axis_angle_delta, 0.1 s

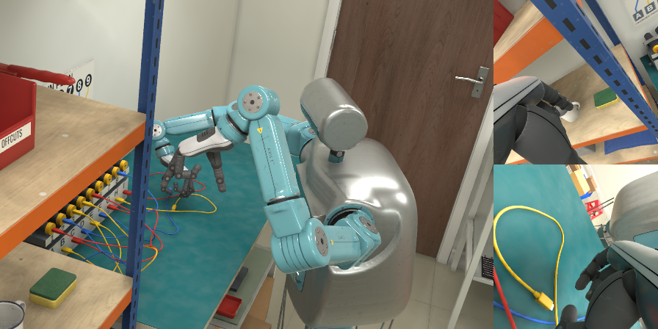R 478 -391 827, 13 32 -94, -93 37 0, 13, tips 18 27 106, 18 67 108, 7 43 74. L 475 300 1273, 0 0 -100, -100 0 0, 72, tips 15 12 123, 16 -105 124, 6 -44 74. Base. Camera 565 1471 1938, -14 -88 -46, -99 9 14

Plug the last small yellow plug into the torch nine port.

right position: -0.4 -0.3 -1.2; rotation: -0.93 -0.26 -0.25 0.2; gripper: 1.3; thumb: 0.0 -0.1 0.0; index: 0.0 0.0 0.0; middle: 0.0 0.0 0.0
left position: 0.0 0.0 0.0; gripper: 7.2; thumb: 0.0 0.0 0.0; index: 0.0 0.0 0.0; middle: 0.0 0.0 0.0
base: 0.0 0.0 0.0
